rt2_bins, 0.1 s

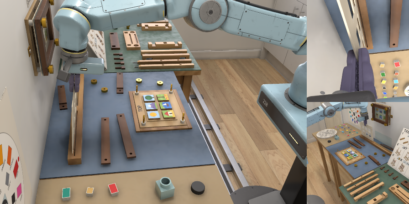R 797 -23 182, 9 0 -100, -100 0 -9, 2. Base. Camera 717 724 640, -16 -81 -56, -99 15 6

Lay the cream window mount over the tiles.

0 114 124 137 131 142 103 255 128 128 128
